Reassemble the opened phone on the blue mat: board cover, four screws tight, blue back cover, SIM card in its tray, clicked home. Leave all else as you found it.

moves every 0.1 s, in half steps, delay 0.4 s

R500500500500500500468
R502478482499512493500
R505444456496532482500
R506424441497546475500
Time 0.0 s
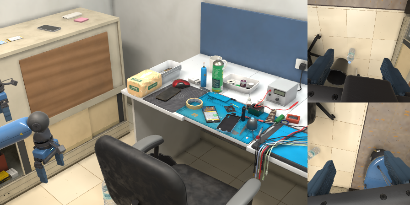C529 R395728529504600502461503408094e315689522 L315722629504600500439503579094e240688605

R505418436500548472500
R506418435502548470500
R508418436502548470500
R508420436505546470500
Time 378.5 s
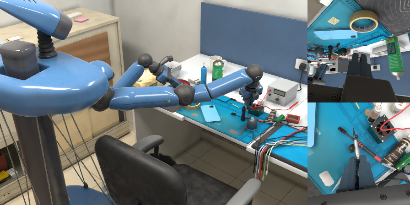C529 R609728640508591540598486513009e526692610 L521717689571570512505478597003e421729670

R514540472503528506500
R507544487
R503546494 L499500501
R500552497
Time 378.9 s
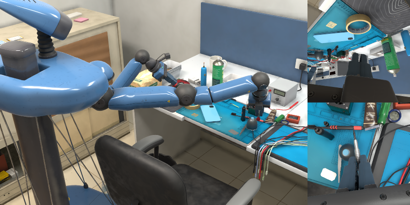C529 R616732624517591537592499460009e527689602 L520715689569571514505476597003e421729670

R500554500
R500552500
R500530500
hold
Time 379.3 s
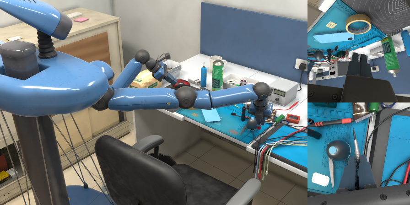C529 R617742622517592536590500456009e527692601 L520715689569571514505476597003e421729670

hold
hold
hold
hold
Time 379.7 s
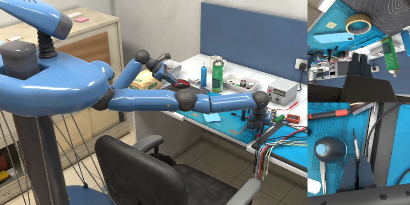C529 R617750622518591536590500456009e527693601 L520716689569571514505476597003e421729670

hold
hold
R499508501 L500498500
R499514501
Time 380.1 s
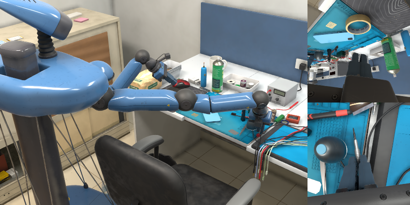C529 R617750622518591536590500456009e527693601 L520716689569571514505476597003e421729670

R500514500
R500510500e497488500
hold
hold
hold
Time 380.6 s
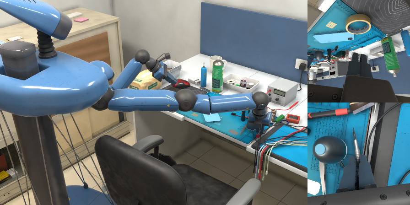C529 R617751622518591536590500456009e527694601 L520715689569571514505476597003e421729670

R500500500500500500510
R500500500500500500507
hold
hold
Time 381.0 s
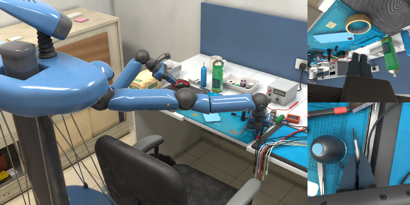C529 R617752622518591536590500456009e527692601 L520715689569571514505476597003e422729670

hold
hold
R499498499
R499488496e499528499
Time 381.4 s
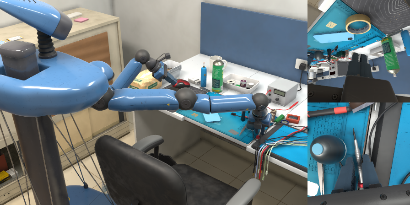C529 R617752622518592536590500456019e527692601 L520715689569571514505476597003e422729670

R497474494
R490462490
R487452487499500499504
R485452487496500493500
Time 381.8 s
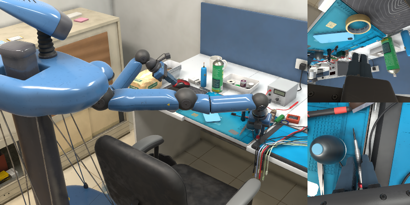C529 R617752622518592536590500456016e527694601 L520715689569571514505476597003e422729670

R485458490494502486500
R483464491495502483500
R482464493493502482510
R479466496492504480500
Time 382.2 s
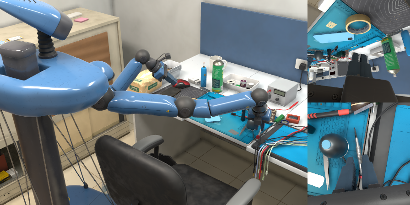C529 R615743620519592535590498456017e525706600 L520715689569571514505476597003e422729670

R475470497490504479500
R473472498490504479500
R475472500490504479500
R473474501490504479500
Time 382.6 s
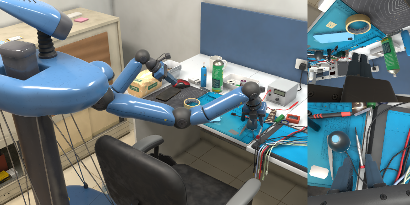C529 R611735618532590530588484455030e520720601 L520715689569571514505476597003e422729670

R470476501490504479500
R470476501489504480500
R470476501489504480500
R473480501490502482500
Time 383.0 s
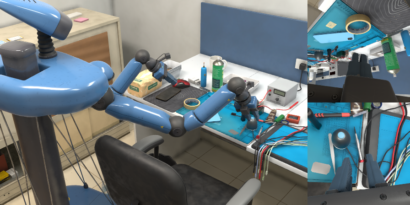C529 R605729618548585522582466454030e515731604 L520715689569571514505476597003e422729670

R476484501490502482500
R477484503490504482500
R480486503492504486500
hold
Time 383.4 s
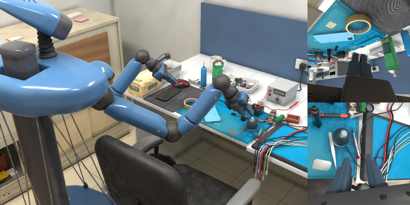C529 R599724618561578514574450455030e510739607 L520715689569571514505476597003e422729670

hold
hold
hold
hold
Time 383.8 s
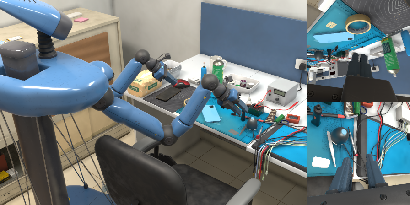C529 R594720618570570508566439457030e506744609 L520715689569571514505476597003e422729670

hold
hold
hold
hold
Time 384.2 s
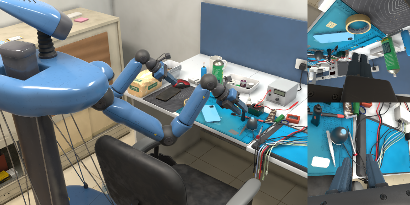C529 R594721618570571508566439457030e506744609 L520715689569571514505476597003e422729670

hold
hold
hold
hold
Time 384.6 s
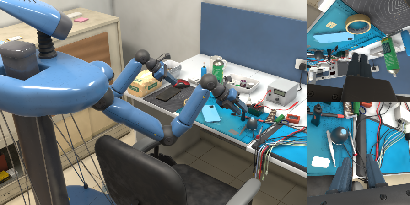C529 R594721618570571508566439457030e506744609 L520715689569571514505476597003e422729670

hold
hold
hold
hold
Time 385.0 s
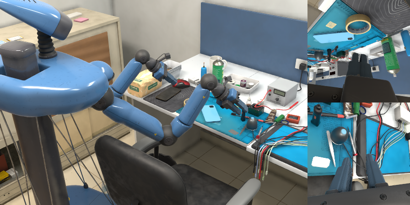C529 R594721618570571508566439457030e506744609 L520715689569571514505476597003e422729670

done
